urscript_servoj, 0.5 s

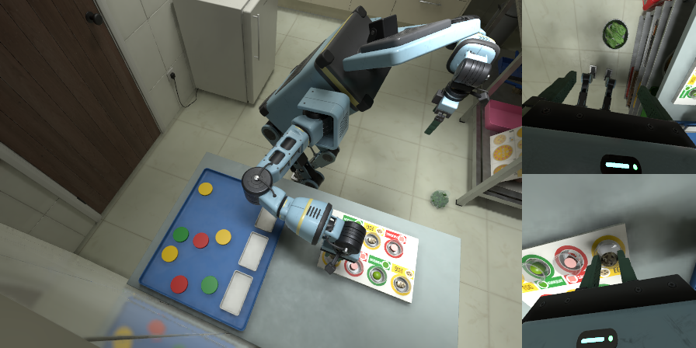R joints -44 77 79 107 88 -93 85, 338 -593 61, 0 0 -100, -99 -15 0, 30. L joints 146 9 -84 92 114 -98 85, 431 -23 254, 0 0 -100, 0 -100 0, 110. Torso joints 338. Base. Camera 248 -914 1009, -27 43 -86, 85 52 0
servoj([-0.7764, 1.3390, 1.3789, 1.8648, 1.5293, -1.6295, 1.4815]) # right
rq_move(185) # right
servoj([2.5404, 0.1623, -1.4736, 1.6018, 1.9893, -1.7122, 1.4904]) # left
rq_move(0) # left
set_torso([0.338])
set_base([0.000, 0.000, 0.0000])

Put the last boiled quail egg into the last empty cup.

servoj([-0.7769, 1.3393, 1.3762, 1.8649, 1.5286, -1.6264, 1.4820]) # right
rq_move(136) # right
set_base([0.000, 0.000, 0.0002])
